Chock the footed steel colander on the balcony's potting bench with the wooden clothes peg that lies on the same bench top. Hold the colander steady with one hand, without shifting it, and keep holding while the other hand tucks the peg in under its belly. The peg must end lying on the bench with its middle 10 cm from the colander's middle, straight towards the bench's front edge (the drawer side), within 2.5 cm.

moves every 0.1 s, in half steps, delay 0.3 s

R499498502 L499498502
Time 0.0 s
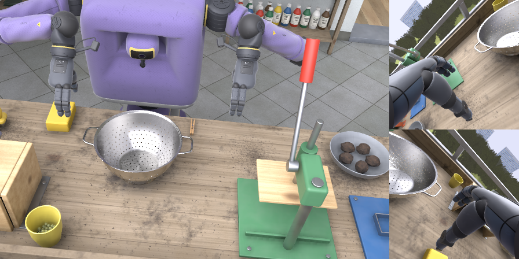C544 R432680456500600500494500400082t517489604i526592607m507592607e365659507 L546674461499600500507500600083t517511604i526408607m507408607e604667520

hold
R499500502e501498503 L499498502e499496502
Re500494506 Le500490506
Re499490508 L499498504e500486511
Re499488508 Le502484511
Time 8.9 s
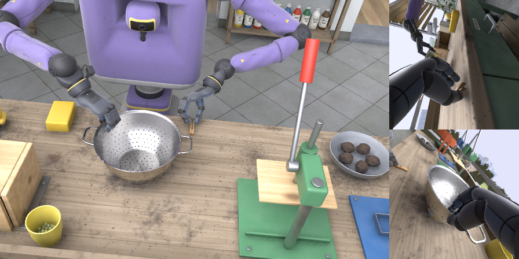C544 R458695449517598488581479446000t517533605i526547606m507547606e373658512 L518719486497579438592527530020t517477606i526442606m507442606e607669547

L501500503t500498500i500502500m500502500
L501504503t500496499i500503499
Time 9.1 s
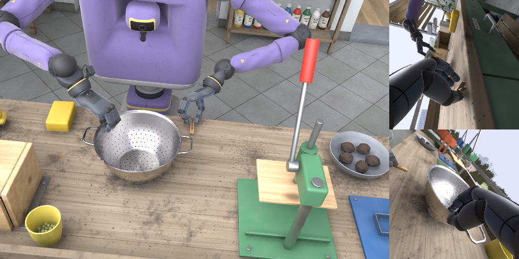C544 R458695449517598488581479446000t517533605i526547606m507547606e373658512 L518719486497579438592527530020t517477606i526442606m507442606e607669547

L499506502t501492498i500505498m500503499
L499506502t501492498i500505498
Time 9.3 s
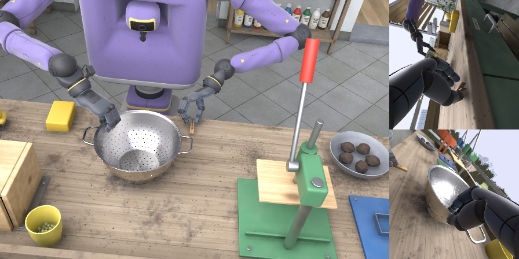C544 R458695449517598488581479446000t517533605i526547606m507547606e373658512 L518719486497579438592527530020t517477606i526442606m507442606e607669547

Lt502491498i500506498m500503499
Lt502493498i500506498
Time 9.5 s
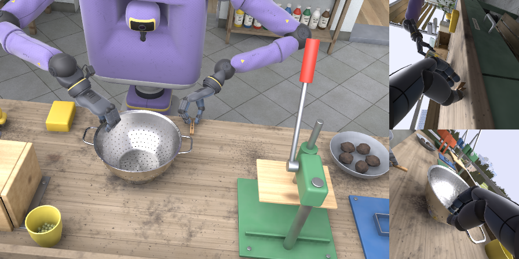C544 R458695449517598488581479446000t517533605i526547606m507547606e373658512 L518719487497579438592527530017t516476605i526443606m507443606e607669548

Lt502494499m500502500
L499498502i500506498
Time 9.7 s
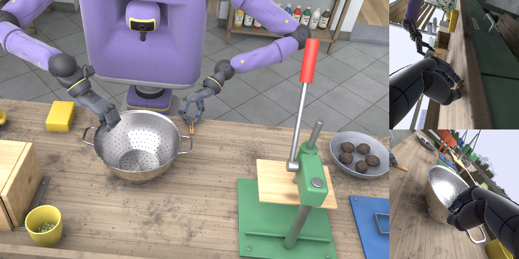C544 R458695449517598488581479446000t517533605i526547606m507547606e373658512 L518720486497578438592527530010t516471604i526445605m507445605e607670548

L499494502m500502500
L499490502i500505499
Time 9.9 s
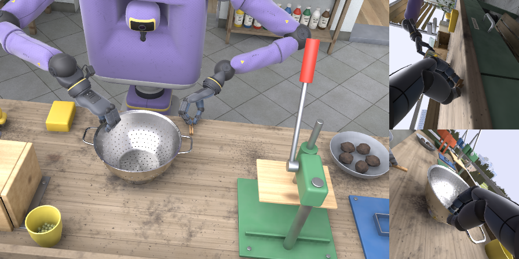C544 R458695449517598488581479446000t517533605i526547606m507547606e373658512 L518720486497579438592527530006t516468604i526446605m507446605e607670548

L499484502t501499500i500503500m500500501
L499482502t501500500i500502500
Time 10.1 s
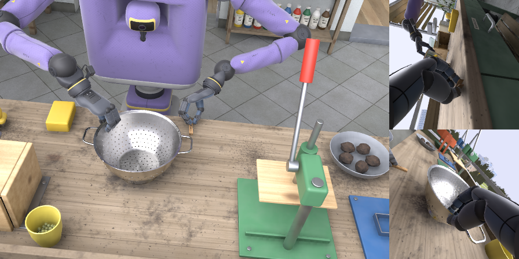C544 R458695449517598488581479446000t517533605i526547606m507547606e373658512 L518720486497579438592527530006t516468604i526447605m507447605e607670548

hold
Lt501497500i500503499m500501500
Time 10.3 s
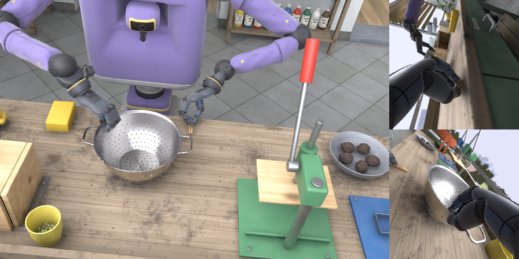C544 R458695449517598488581479446000t517533605i526547606m507547606e373658512 L518719486497579438592527530006t516469604i526447605m507447605e607669548

hold
hold
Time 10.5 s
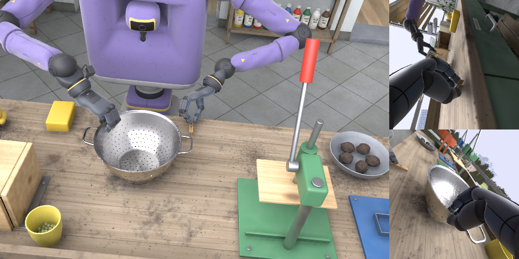C544 R458695449517598488581479446000t517533605i526547606m507547606e373658512 L518718486497579438592527530007t516470604i526447606m507447606e608669547

L484496498t501496499i500503499m500502500
L462496493
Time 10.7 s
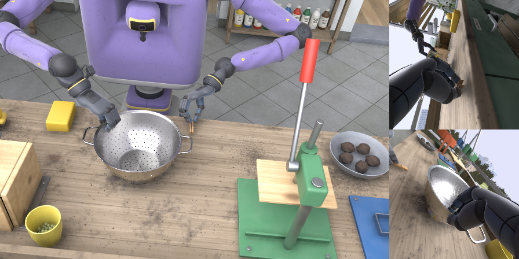C544 R458695449517598488581479446000t517533605i526547606m507547606e373658512 L518717486497579438592527530007t516470605i526447606m507447606e608668547

L435498485
L410496478t501496499i500503499
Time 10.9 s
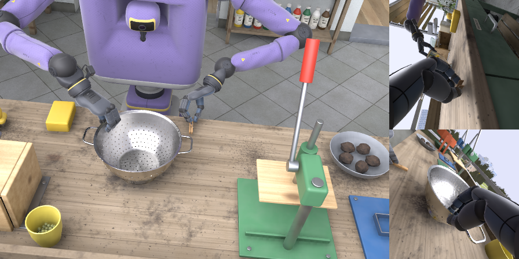C544 R458695449517598488581479446000t517533605i526547606m507547606e373658512 L518718486497579438592527530007t516470605i526447606m507447606e608668547

L398496476
L397496473e411556434
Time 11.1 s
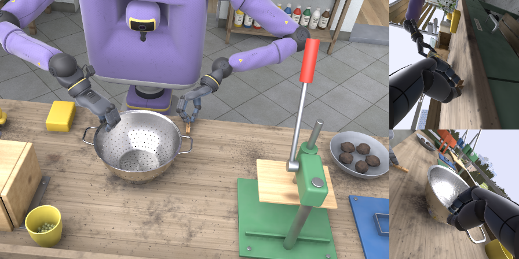C544 R458695449517598488581479446000t517533605i526547606m507547606e373658512 L514717486497579438592527530006t516470605i526448606m507448606e605672545

L403498467
L416498461
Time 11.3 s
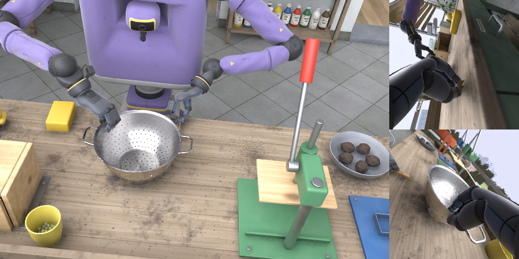C544 R458695449517598488581479446000t517533605i526547606m507547606e373658512 L505717483497579438592527530006t516470605i526448606m507448606e598679539

L451502454t502495499i500504499
L481504448i500503499
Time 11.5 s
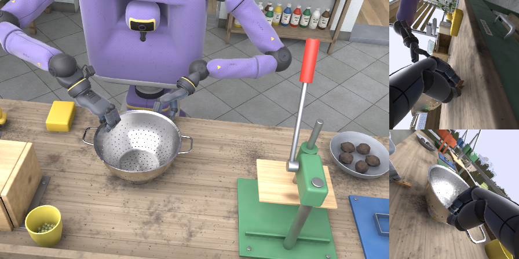C544 R458695449517598488581479446000t517533605i526547606m507547606e373658512 L494717480497579438592526530006t516470605i526448606m507448606e589685532

L496508458
L499508474
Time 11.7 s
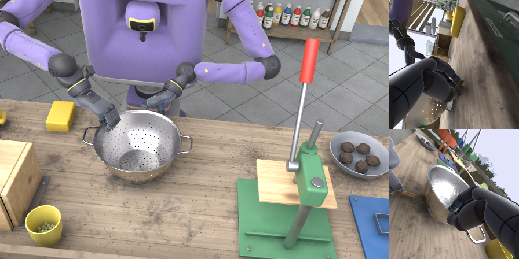C544 R458695449517598488581479446000t517533605i526547606m507547606e373658512 L484717475497579438592526530006t516470605i526448606m507448606e580689526

L502504490
hold
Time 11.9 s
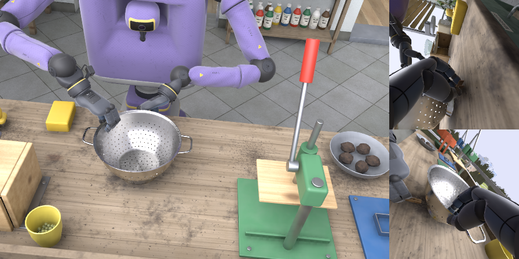C544 R458695449517598488581479446000t517533605i526547606m507547606e373658512 L482718470497579438592526530006t516469605i526448606m507448606e577689523

hold
hold
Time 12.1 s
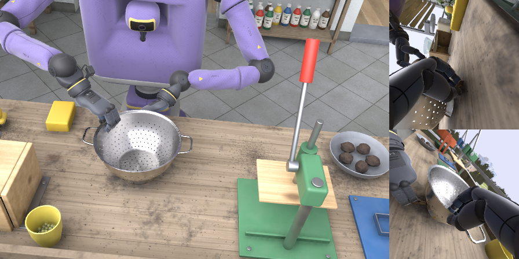C544 R458695449517598488581479446000t517533605i526547606m507547606e373658512 L481720466497579438592526530006t516469605i526448606m507448606e576689522

hold
hold
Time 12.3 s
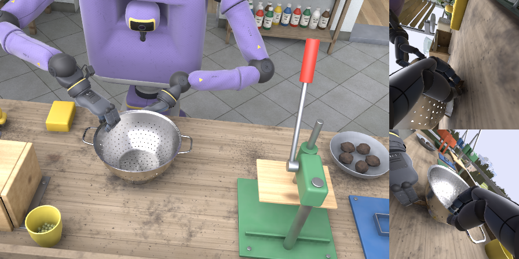C544 R458695449517598488581479446000t517533605i526547606m507547606e373658512 L481720466497579438592527529006t516469605i526448606m507448606e576689522

hold
Lt501498499i500502499
